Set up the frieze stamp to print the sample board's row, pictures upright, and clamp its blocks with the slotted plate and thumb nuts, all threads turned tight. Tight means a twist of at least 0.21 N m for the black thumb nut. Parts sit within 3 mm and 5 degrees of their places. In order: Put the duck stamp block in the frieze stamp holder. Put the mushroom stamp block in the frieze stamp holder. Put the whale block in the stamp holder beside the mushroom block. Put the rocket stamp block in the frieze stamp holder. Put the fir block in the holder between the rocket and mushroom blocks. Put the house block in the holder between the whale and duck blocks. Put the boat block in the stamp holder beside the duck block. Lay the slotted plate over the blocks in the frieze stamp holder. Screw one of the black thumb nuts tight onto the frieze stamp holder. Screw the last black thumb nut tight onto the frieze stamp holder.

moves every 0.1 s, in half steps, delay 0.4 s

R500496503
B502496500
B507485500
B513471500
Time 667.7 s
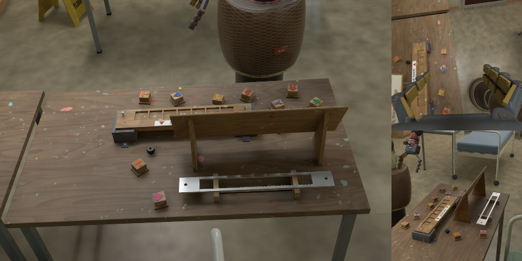C544 R483716606448585504510501600132e549597683

R493502495 B518459500
B522450500
B524446500
B524447500
B521453500
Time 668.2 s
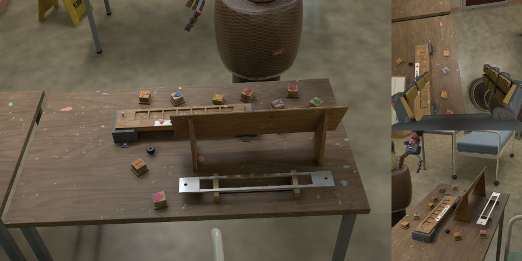C544 R478715600447585504510502600132e544597679

B516463500
B510477500
hold
hold
hold
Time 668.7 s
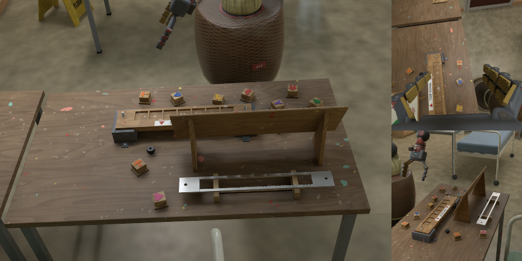C544 R456716579448585504510501600132e524597659

hold
hold
hold
hold
hold
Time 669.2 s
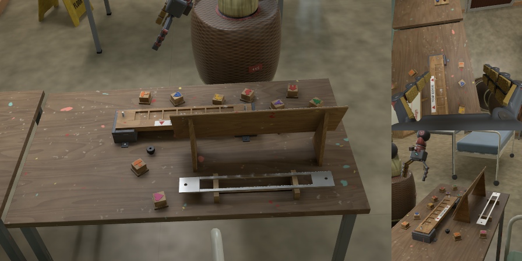C544 R455715578447585504510501600132e520597656

R510478505500502500493
R521472503500504503468
R544512502501506504500
R565570505501508504460
R578604504502512506460
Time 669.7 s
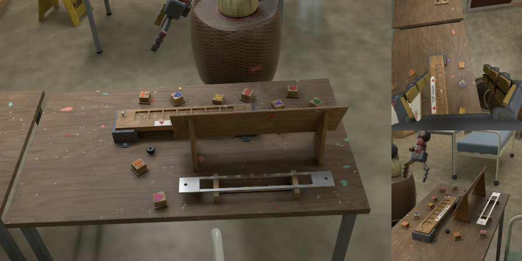C544 R454716577448585504510501600132e519597655

R580610505502514509460
R580610505502514509460
R580610507502514506460
R579608506501514504465
R577604507501514504500
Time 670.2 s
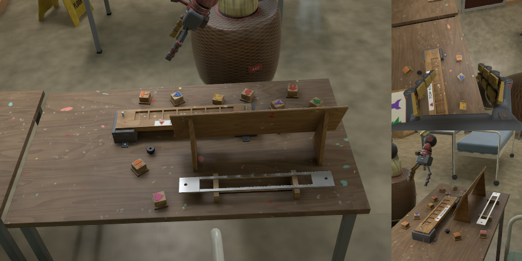C544 R468729577444582510518500598107e521599648

R569592507501510504500
R556578504501506502500
R537562503499504498500
R520546504499502498500
R507524505
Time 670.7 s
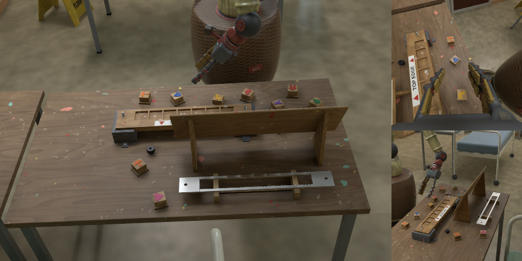C544 R489757578440578519531500595061e526613624

R501506502
hold
hold
hold
hold
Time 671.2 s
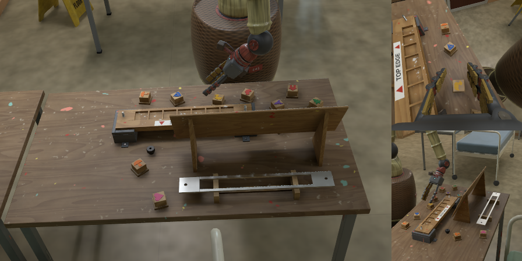C544 R496770578440577521533500594058e532624612

hold
R500494503
hold
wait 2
R498498501
hold
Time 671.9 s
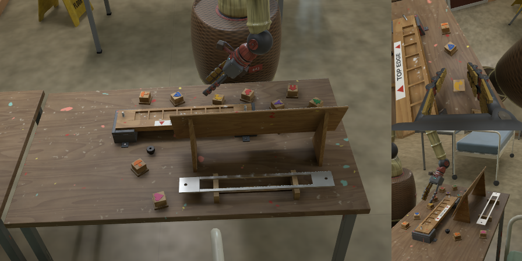C544 R496770578440577521533500594058e532623612

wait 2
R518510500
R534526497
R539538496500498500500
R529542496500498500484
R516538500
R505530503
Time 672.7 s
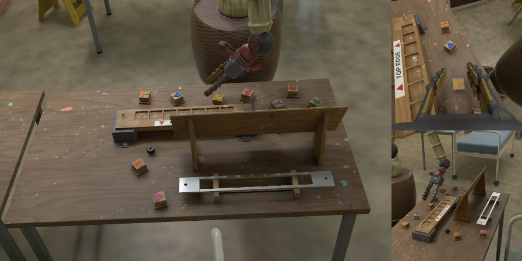C544 R498771578440577521533500594058e532624612

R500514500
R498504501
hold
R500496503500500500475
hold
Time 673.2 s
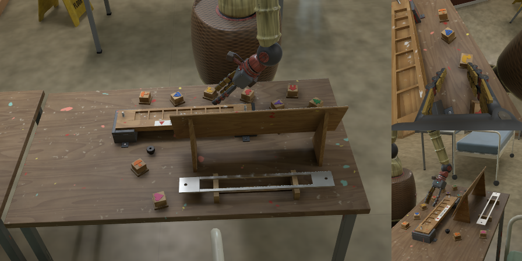C544 R504781577440577521532500595057e537632605

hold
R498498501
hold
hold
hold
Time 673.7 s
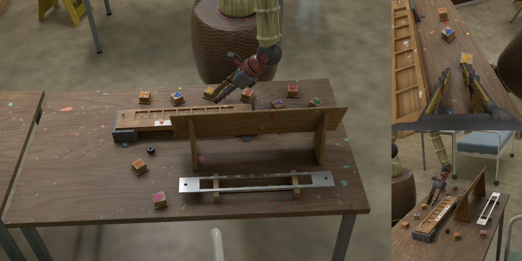C544 R504781577440577520532500595027e537632605

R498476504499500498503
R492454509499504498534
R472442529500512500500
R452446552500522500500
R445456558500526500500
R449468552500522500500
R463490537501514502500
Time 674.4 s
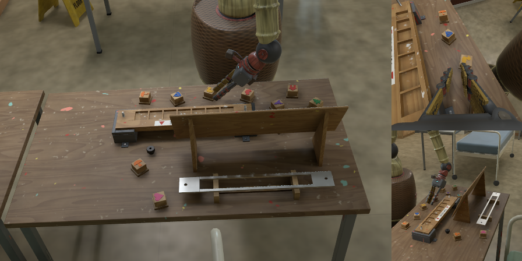C544 R503777577440578521533500594024e536628608

R480506523501508502500
R494510511501504502500
R498502504
hold
hold
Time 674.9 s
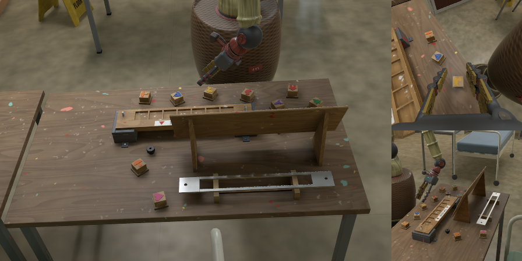C544 R491768590445578530549500587058e527621616

hold
hold
hold
hold
hold
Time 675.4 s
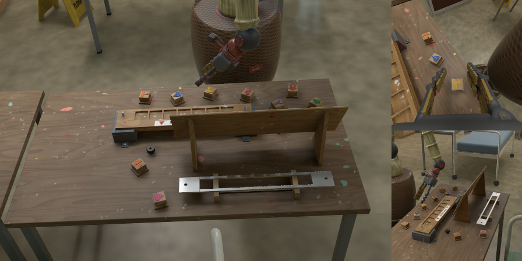C544 R490770591446578532550500586058e526622615

R513512494
R527528485500502500500
R529540485
R522542489500500500484
R510538497
R503528500
R501514502
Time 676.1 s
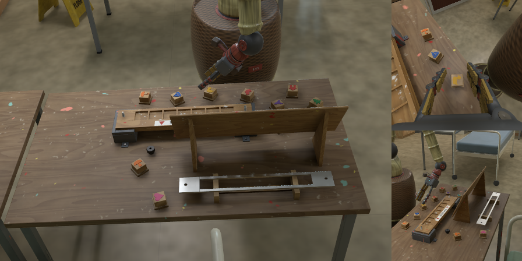C544 R494774589446577532551500586058e528624611

hold
hold
R500498503499500498482
hold
R498496501500500500500
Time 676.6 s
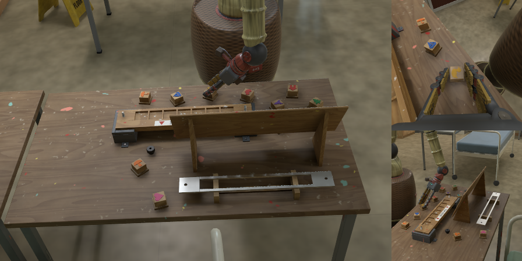C544 R496782587446577532551500586041e530631605

hold
hold
R500498503
hold
hold
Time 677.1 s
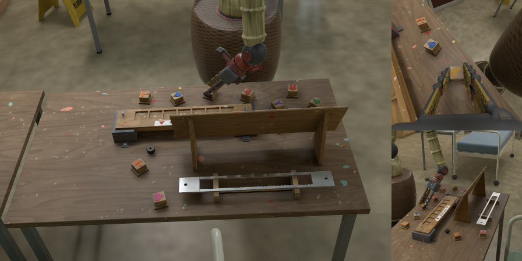C544 R496781587446578532551500586035e530631605

hold
R497472500500506500500
R489448494499516498500
R466440476492542491500
R443450462486570483500
R434460451472582477500
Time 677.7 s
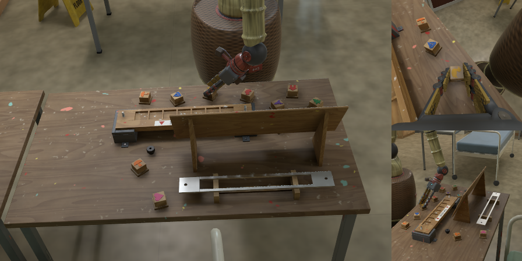C544 R496782588446578532551500586035e530631605

R437470454462580474500
R445472460453578479500
R450472464450578488500
R453472461451578498500
R452472460456580501500
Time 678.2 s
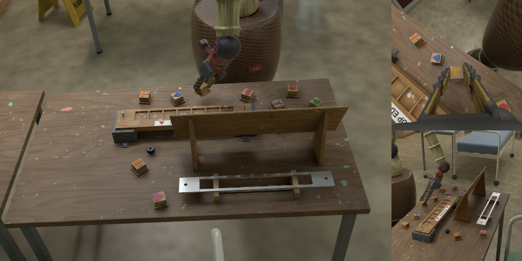C544 R486770580472586542583500556035e515623609

R446474459470586505500
R444474459487590503500
R445472460512586492500
R449472465530580480500
R452474465538574465500
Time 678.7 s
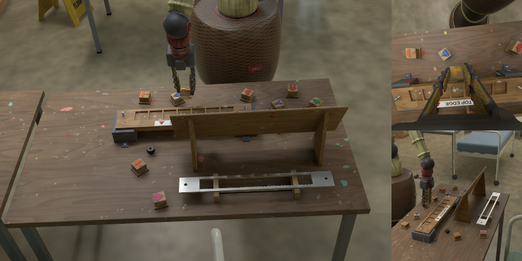C544 R472763569501600509599500487035e502615624

R453474467536572453500
R452474465528572447500
R452478465519572449500
R458502470511568461500
R468530478505558475500
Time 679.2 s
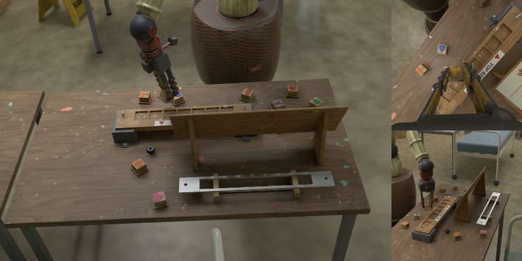C544 R458757559520597515562500422035e488622615

R485546489501534489500
R497542497
R506526500498502501500
R504508502
hold
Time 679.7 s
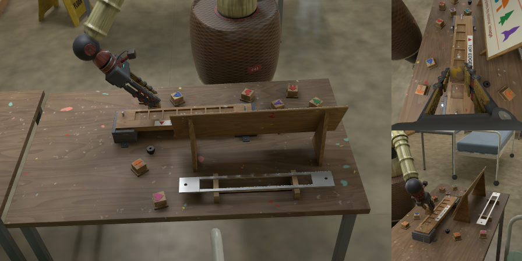C544 R445757550562579504505501400035e463641609

hold
hold
hold
R503496503
hold
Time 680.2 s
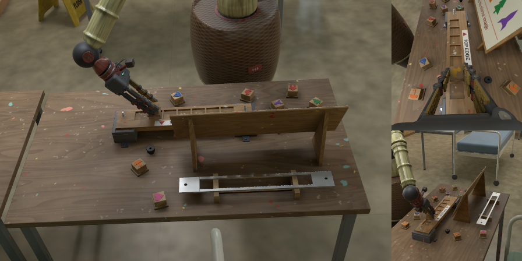C544 R445763549563578500499500400035e461645608

hold
R503496503
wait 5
R502502506
R504506507
R504508505
R503506503
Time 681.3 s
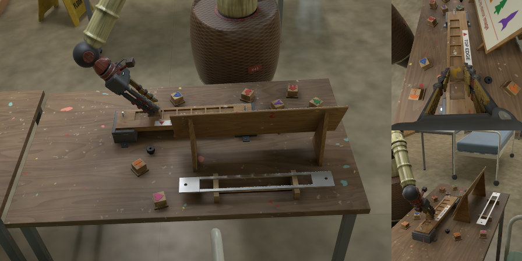C544 R445763549563578500500500400035e461645608

R503506503
R503504503
R503504503
R503504503
hold
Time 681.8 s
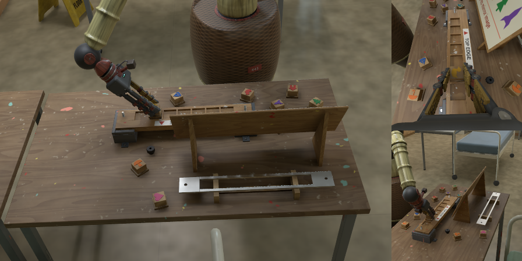C544 R445765550563578500500500400035e460646608

R503500503500498500500
hold
hold
R501500504
R501504504
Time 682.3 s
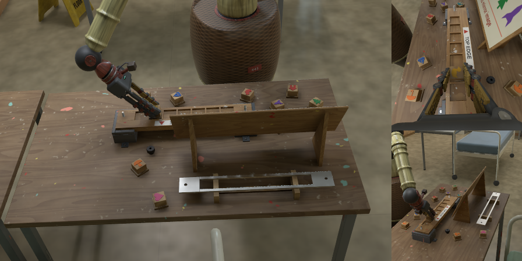C544 R445767550563578500500500400035e460647608

R500504503
R501502502
hold
hold
R501498502
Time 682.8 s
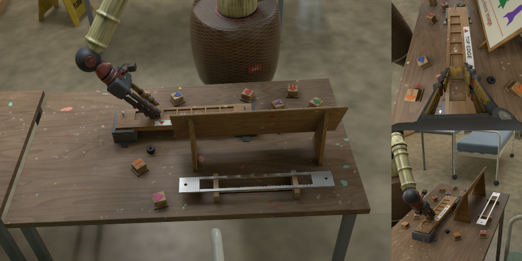C544 R445768550563578500500500400035e460647608

R501496502500500500513
hold
hold
hold
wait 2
R501496504
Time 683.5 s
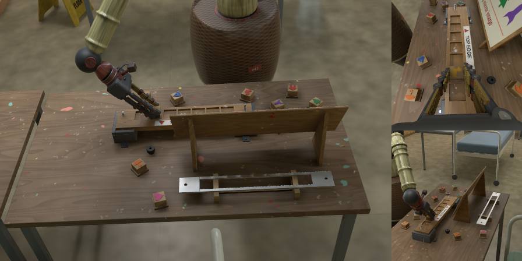C544 R445768550563578500500500400035e460648607

hold
hold
hold
R501472502
R498448494500498503504
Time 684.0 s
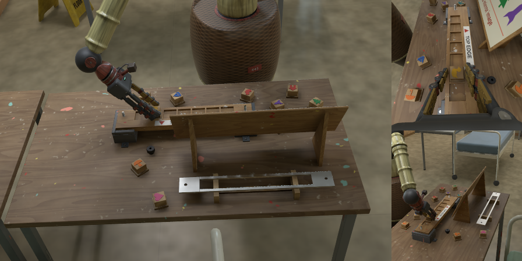C544 R445768550563578500500500400048e460648607

R486442462499488514500
R474458430498474525508
R462486398496464535500
R456510385493458541510
R455524380488456544500
R455522380483456544500
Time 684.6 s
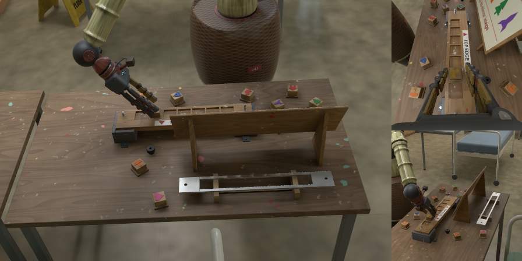C544 R443759545558582503506500400048e464644604

R456520382480458541500
R457518386479460537500
R461518399481468530500
R467518415484476522500
R477522446489486515500
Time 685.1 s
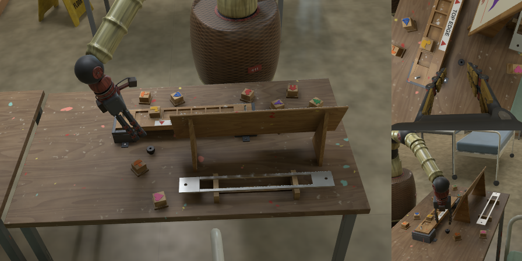C544 R433763517526596511539500408058e469655590

R488524471492492509500
R498514491
R501504502
hold
hold
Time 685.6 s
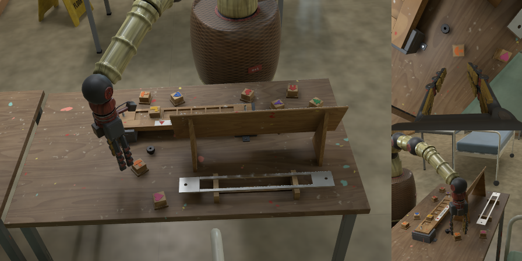C544 R423768493502600502561501421058e472670580

hold
hold
R503496503
hold
hold
